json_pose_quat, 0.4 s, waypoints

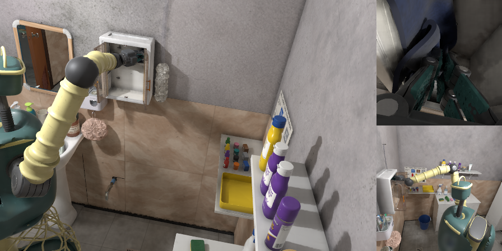R 791 174 1492, 97 23 -3, 3 1 100, 5. Base. Camera 14 -1268 2110, 52 65 -55, 82 -57 11
{"arm": {"position": [0.791, 0.174, 1.492], "rotation": [0.431, 0.445, 0.564, 0.546], "gripper": 0.005}, "base": [0.000, 0.000, 0.000]}

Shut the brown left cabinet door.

{"arm": {"position": [0.795, 0.174, 1.516], "rotation": [0.478, 0.387, 0.494, 0.615], "gripper": 0.004}}
